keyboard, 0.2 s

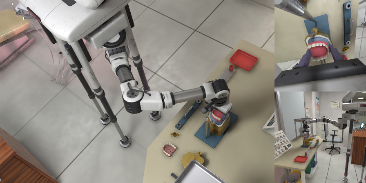R 144 1348 687, 0 100 0, -75 0 67, 60. Base. Camera 2298, -15 84 53, 98 18 0

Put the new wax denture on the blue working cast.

> f7 x13
